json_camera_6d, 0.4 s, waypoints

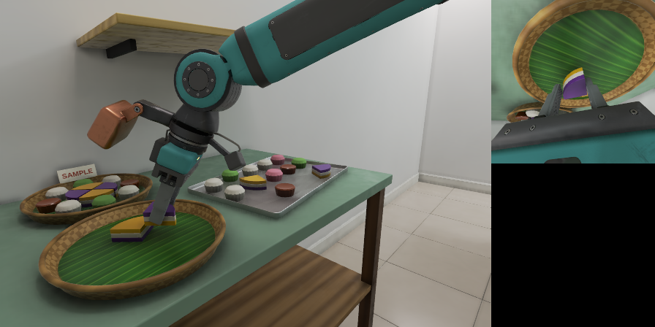R -141 77 468, -39 88 26, -5 26 -96, 45. Camera 241, -4 -97 -25
{"arm": {"position": [-0.141, 0.077, 0.468], "rotation": [0.920, 0.388, 0.058, -0.048, 0.259, -0.965], "gripper": 0.045}}

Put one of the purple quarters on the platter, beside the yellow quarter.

{"arm": {"position": [-0.140, 0.101, 0.475], "rotation": [0.920, 0.387, 0.058, -0.048, 0.258, -0.965], "gripper": 0.044}}
